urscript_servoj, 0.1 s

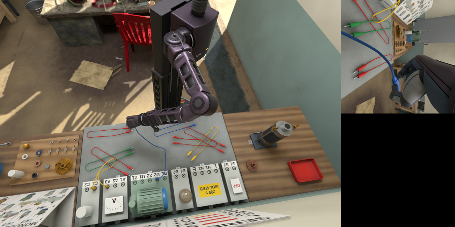R joints 89 19 135 119 54 -2 -174, 77 -479 160, -63 16 -76, -25 -97 0, 3, tips 14 25 93, 16 45 92, 6 37 53, -9 35 47, -18 35 43. Torso joints 789. Base. Camera 488 -614 1026, -31 34 -89, 69 72 3
servoj([1.5589, 0.3321, 2.3644, 2.0733, 0.9451, -0.0352, -3.0314])
rq_move(245)
set_thumb([0.014, 0.025, 0.093])
set_index([0.016, 0.045, 0.092])
set_middle([0.006, 0.037, 0.053])
set_ring([-0.009, 0.035, 0.047])
set_little([-0.018, 0.035, 0.043])
set_torso([0.789])
set_base([0.000, 0.000, 0.0000])

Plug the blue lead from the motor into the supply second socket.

servoj([1.5664, 0.3254, 2.3430, 2.0778, 0.9307, -0.0080, -3.0290])
rq_move(255)
set_thumb([0.017, 0.049, 0.074])
set_index([0.022, 0.021, 0.068])
set_ring([-0.009, 0.036, 0.047])
set_little([-0.018, 0.036, 0.042])
